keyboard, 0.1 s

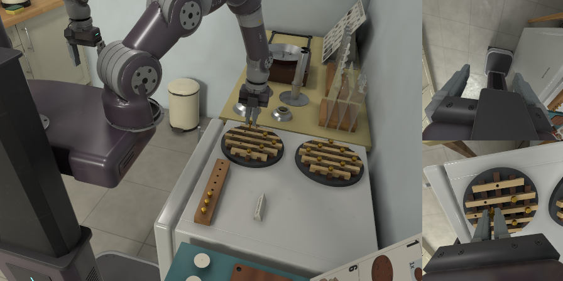R 156 612 894, -1 100 -1, 97 1 -26, 12. L -395 473 1006, 0 100 0, 96 0 -27, 94. Base. Camera 704, 2 62 79, 100 -3 0

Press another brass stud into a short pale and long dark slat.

R> d6 f1 w12 x12
